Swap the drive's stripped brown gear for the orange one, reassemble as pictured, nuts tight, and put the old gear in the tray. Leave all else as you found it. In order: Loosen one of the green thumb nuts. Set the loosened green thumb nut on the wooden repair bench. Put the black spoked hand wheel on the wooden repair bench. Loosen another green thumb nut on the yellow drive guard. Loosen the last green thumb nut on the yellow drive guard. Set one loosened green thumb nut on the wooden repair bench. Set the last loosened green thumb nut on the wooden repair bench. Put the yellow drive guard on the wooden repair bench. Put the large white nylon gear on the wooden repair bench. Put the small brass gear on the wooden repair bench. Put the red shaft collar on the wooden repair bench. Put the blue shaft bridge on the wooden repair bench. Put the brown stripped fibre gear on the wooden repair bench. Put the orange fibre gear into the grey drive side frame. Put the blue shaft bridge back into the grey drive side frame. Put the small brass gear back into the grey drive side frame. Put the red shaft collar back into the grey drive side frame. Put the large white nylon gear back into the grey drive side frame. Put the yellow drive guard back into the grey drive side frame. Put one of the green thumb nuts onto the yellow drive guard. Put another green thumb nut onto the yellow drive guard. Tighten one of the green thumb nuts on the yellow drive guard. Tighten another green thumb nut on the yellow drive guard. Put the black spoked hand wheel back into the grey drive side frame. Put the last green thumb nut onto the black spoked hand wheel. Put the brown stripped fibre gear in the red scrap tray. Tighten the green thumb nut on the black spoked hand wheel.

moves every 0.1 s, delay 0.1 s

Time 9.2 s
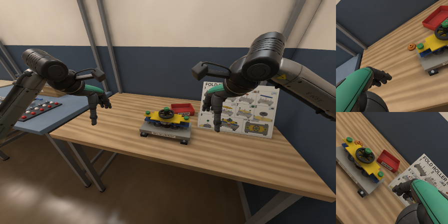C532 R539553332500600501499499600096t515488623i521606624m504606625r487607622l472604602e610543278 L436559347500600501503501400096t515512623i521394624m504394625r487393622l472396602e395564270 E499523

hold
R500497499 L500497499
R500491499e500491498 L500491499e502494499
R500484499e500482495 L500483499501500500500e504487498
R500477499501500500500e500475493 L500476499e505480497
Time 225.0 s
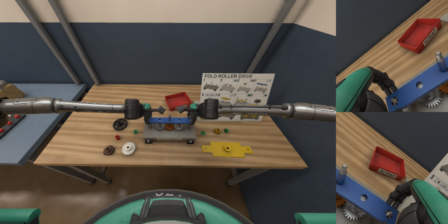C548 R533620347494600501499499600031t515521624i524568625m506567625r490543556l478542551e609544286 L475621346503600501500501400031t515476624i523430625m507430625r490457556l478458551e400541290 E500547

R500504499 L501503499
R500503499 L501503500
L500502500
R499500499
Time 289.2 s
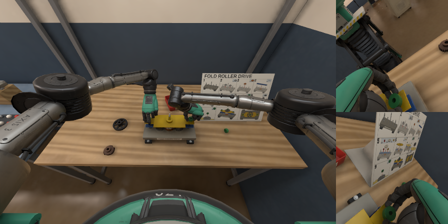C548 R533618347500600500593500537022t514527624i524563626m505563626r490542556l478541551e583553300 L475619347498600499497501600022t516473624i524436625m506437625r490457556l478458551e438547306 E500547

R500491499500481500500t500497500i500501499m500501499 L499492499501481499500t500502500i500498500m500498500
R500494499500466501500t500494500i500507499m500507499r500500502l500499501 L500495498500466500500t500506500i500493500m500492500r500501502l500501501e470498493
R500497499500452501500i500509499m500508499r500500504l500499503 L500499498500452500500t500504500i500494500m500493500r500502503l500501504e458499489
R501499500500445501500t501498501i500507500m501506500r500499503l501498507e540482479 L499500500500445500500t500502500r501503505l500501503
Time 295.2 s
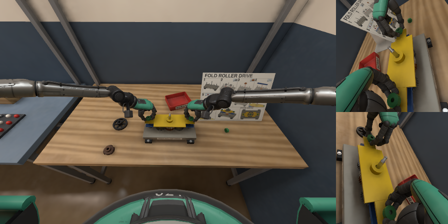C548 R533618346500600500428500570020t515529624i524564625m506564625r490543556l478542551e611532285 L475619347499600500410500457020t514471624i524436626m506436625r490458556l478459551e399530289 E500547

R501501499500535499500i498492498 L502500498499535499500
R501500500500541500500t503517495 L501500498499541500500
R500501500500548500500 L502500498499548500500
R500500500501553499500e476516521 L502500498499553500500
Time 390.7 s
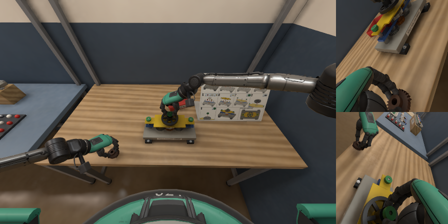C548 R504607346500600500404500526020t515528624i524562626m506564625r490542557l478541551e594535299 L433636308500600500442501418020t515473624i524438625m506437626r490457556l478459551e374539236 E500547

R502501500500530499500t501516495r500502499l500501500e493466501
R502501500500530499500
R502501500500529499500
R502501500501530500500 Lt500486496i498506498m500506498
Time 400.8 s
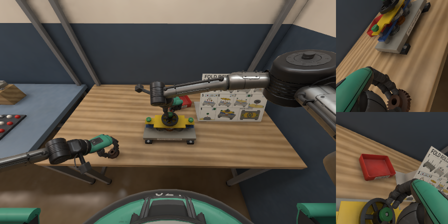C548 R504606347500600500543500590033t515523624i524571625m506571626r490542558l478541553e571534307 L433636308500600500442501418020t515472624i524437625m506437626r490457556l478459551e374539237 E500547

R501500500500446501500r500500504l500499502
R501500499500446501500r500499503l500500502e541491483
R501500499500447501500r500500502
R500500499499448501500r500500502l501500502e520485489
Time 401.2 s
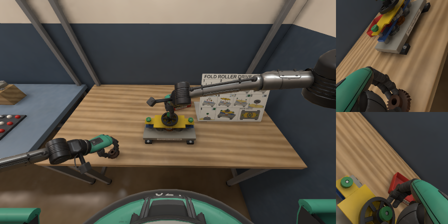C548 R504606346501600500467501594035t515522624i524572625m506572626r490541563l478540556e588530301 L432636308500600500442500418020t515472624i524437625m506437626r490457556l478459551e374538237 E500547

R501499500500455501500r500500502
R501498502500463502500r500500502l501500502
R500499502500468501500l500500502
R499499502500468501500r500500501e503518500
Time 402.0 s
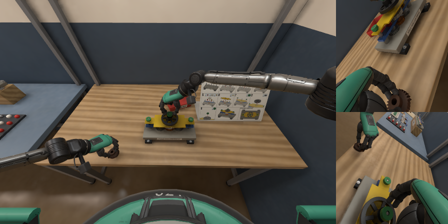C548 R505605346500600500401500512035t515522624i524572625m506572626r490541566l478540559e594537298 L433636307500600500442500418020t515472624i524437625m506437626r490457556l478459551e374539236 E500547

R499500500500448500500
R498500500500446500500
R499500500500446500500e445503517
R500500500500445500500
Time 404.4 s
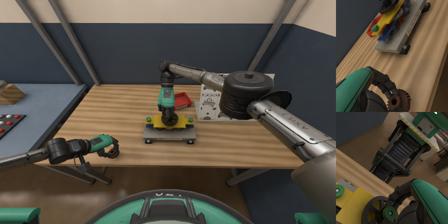C548 R505608347500600500496500400021t515528624i524563625m506564626r490541564l479540557e548545306 L433636308500600500442500418020t515472624i524437625m506437626r490457556l478459551e374539236 E500547

R500500499500534500500r500500497l501501498e537500503
R501501500501551500500i499494498l501501498
R501501500500557500500t501514497i499493498m499492498r500500497l500500498e566501495
R501501500500558501500t502515496m499492497l500500498
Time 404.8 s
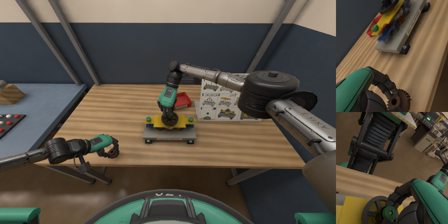C548 R504608347501600501447501415020t515528624i524563625m507564625r490541561l479540555e561545307 L433636307500600500442501418020t515472624i524437625m506437626r490457556l478459551e374539236 E500547

R501501500500558501500t502517496i498492498m499491497r500501497l500500498e563495484
R501501500501557501500t502517495m500490496l500501498
R501501501501556500500r500501498l500501498
R501501501501551500500i499491497r500501498e531475487
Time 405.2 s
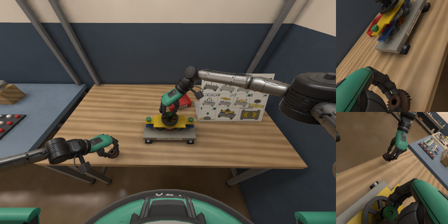C548 R504608346501600500402501481020t515529624i523563626m506564626r490541558l478541552e586543302 L433636308500600500442501418020t515472624i524437625m506437626r490457556l478459551e374539236 E500547

R501501501501542501500
R502501501500534501500e508470496
R502501501500531500500
R502501500500531499500e494469502
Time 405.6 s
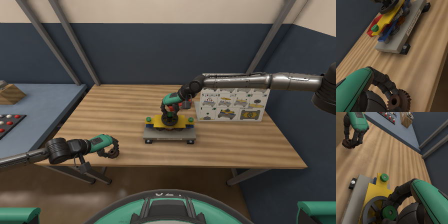C548 R504608347499600499408500539020t515529624i524563625m506564626r490542556l478541551e594533298 L433636308500600500442501418020t515472624i524437625m506437626r490457556l478459551e374539236 E500547

R502501500501530499500
R502501500500530499500
R502501500500532499500
R502501500500541499500e491511506
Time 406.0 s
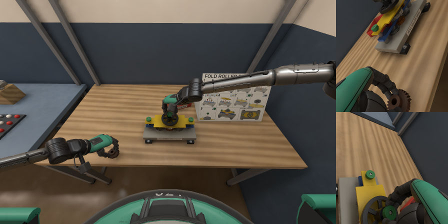C548 R504608346500600499433500574020t515529624i524563625m506564626r490542556l478541551e593525298 L433636308500600500442501418020t515472624i524437625m506437626r490457556l478459551e374539236 E500547

R501500500501551499500
R501500500501557499500e468511515
R501500500501558499500
R501500500500558499500e454511515
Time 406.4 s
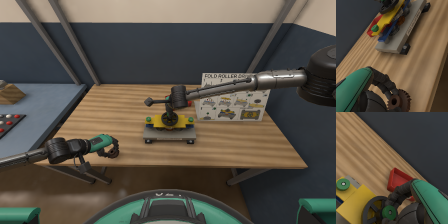C548 R504608346499600500499500600020t516529624i524563625m506564626r490542556l478541551e585530302 L433636308500600501442501418020t515472624i524437625m506437626r490457556l478459551e374539236 E500547

R501500500500558499500
R501499500500558499500e455516508
R501499500500555499500
R500499499500536499500
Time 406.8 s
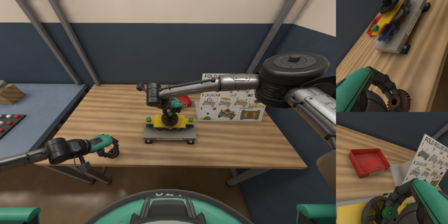C548 R505609347499600500573501568020t516528624i524563625m506563625r490542556l478541551e567536307 L433636308500600500442500418020t515472624i524437625m506437626r490457556l478459551e374539236 E500547

R501500499500514499500
R501500499
R501499499500500500500
Rt500514496i498493498m500493497r500501500
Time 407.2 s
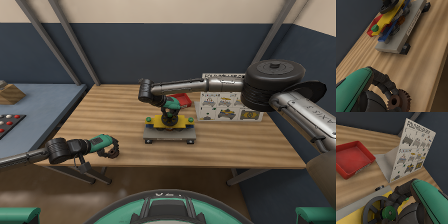C548 R504609347500600500587500550020t516528624i524562625m506563625r490542556l478541551e560540307 L433636308500600500442500418020t515472624i524437625m506437626r490457556l478459551e374539236 E500547

R501499499500499500500t500505499i499497499m500497499
R501499499500497500500t500499500i500501500m500501500r500499500
R500497499500495500500t500499500m500501500r500499500
R500494499500493500500t500498500i500502500m500502500
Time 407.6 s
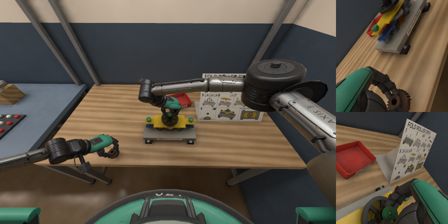C548 R505609346500600500586500552023t516526625i524564625m506564626r490542556l478541551e560539307 L433636307500600500442500418020t515472624i524437625m506437626r490457556l478459551e374539236 E500547

R500492500500488500500t500498500i500502500m500502500
R500492500500482500500t500495500i500506500m500506500r500500501l500500501e513487500
R500494500500469500500t499496500i500507500m500507500r500500503l500500503e524484498
R501498500500455501500i500505500m500505500r500499504l500499503e535484495
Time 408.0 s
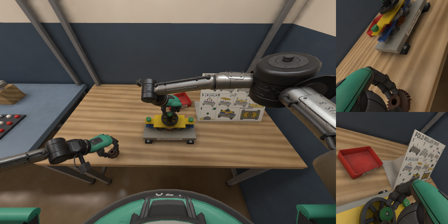C548 R504605346500600500573500569030t516523624i524568626m507568626r490542557l478541552e564536308 L433636307500600500442501418020t515472624i524437625m506437626r490457556l478459551e374538236 E500547

R501499500500448501500r500499507l501498505
R501500499500446500500i499500500l501498504
R501500499500446500500l500500503e543490485
R501500500499446501500r500500502l500500502
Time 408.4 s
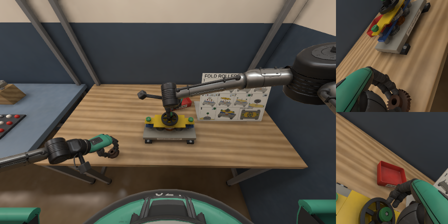C548 R504605346501600500507500600035t515521624i524572626m507572626r490540564l479539557e579530304 L433636308500600500442501418020t515472624i524437625m506437626r490457556l478459551e374539236 E500547

R500499500499447501500r500500502l500500502e534491484
R500501499499448501500e521488489
R501500500500455501500e510483492
R501498502500463502500
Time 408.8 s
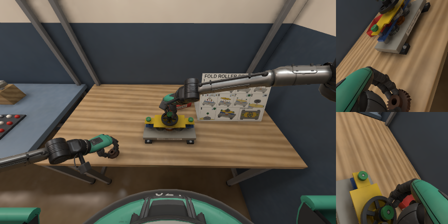C548 R504606346501600499437501577035t515521624i523571625m507572626r490540566l479539559e592526299 L433636307500600500442500418020t515472624i524437625m506437626r490457556l478459551e374539236 E500547

R500499502500468501500
R499499502500469501500e506520499
R499500501499468501500e509540498
R500500500499466501500e504548499
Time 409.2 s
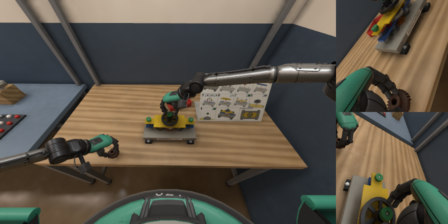C548 R504605346501600500408501540035t515521624i523571625m507572626r490540566l479539559e594526298 L433636308500600500442501418020t515472624i524437625m506437626r490457556l478459551e374539236 E500547

R501500500500463501500e492543503
R500501500500456501500
R499500500500449500500
R499500500500446500500
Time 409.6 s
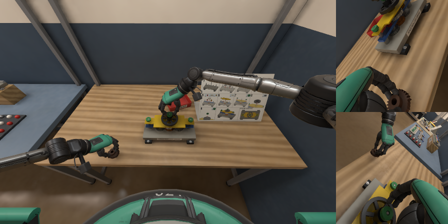C548 R504605347500600500401500483035t515521624i523571625m507572626r490540566l479539559e591543299 L432636308500600501442501418020t515472624i524437625m506437626r490457556l478459551e374539236 E500547

R499499500500445500500
R500500500500445500500e442498515
R500500500500446499500e438491512
R500499501501446499500
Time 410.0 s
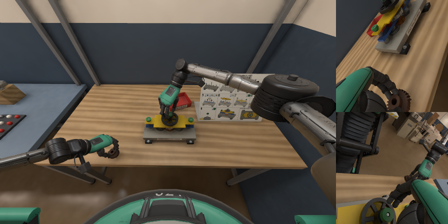C548 R505606346498600500443499418035t515521624i523571625m507572626r490540566l479539559e571547305 L433636307500600500442500418020t515472624i524437625m506437626r490457556l478459551e374539236 E500547

R500500501501452499500
R500506500501469498500
R501510500501486498500
R502507501
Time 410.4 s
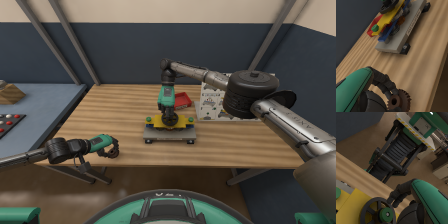C548 R504607346499600499495499400035t515521624i523571625m507572626r490540566l479539559e551545307 L433636308500600500442501418020t515472624i524437625m506437626r490457556l478459551e374539236 E500547

hold
hold
hold
Rt500504500i500496500m500495500
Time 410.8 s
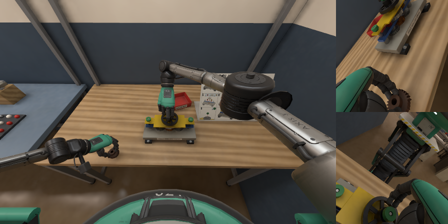C548 R504608346499600500497500400035t515521624i523571625m507572626r490540566l479539559e548546306 L433636307500600500442500418020t515472624i524437625m506437626r490457556l478459551e374539236 E500547

R500500500t500505500i500495500m500494500
Rt500505500i500495500m500494500
Rt500505500i500495500m500494500
Rt499500500i500495500m500494500
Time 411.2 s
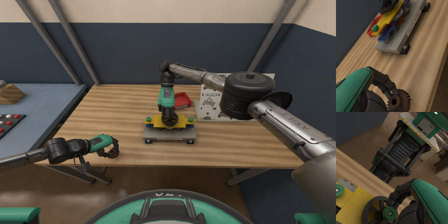C548 R505608346499600500497500400026t515526625i523567626m507566626r490540566l479539559e548546306 L433636307500600500442500418020t515472624i524437625m506437626r490457556l478459551e374539236 E500547

Rt500499500i500495500m500497500
Ri500494500m500499499
Rt501512497i500496498m499494497r500500499
Rt502526492i499491496m499488494r500500497l500500498
Rt503528491i498490496m499487495l501500497
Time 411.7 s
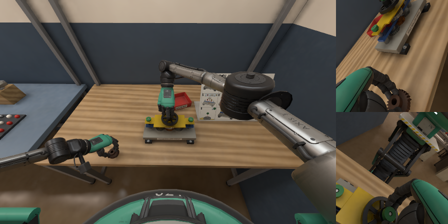C548 R504608346499600500497500400022t515525625i524562626m506563626r490540566l479539559e548546306 L433636308500600500442501418020t515472624i524437625m506437626r490457556l478459551e374539236 E500547

R500500500500506500500m500487495r500500497
R500500500500523500500t503524492i498489497r500500497l501501497e522498502
R500500500500540500500i498488496
R501500500500548500500t502527490i498487495m499486493r499500497l500500498
